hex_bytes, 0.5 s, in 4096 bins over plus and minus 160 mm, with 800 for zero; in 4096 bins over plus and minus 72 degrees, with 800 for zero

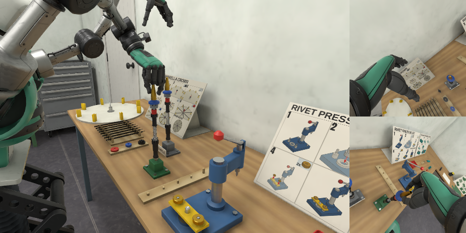R -70 158 744, 0 100 -1, 85 -1 -52, 11, tips 14 29 124, 15 66 126, 6 44 68, -10 40 62, -21 40 55. L -69 -66 1011, 0 100 0, -90 0 -44, 96, tips 15 12 123, 21 -106 124, 4 -106 125, -13 -107 122, -28 -104 102. Base. Camera 468, 0 32 95, 100 1 0

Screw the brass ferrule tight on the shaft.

7FF7FB80980A8041E4E358008008008027FA7F48017FF80D8017FB81F7F97FD816800800800800800800000800800800800800800800800800800800800800800800800800800
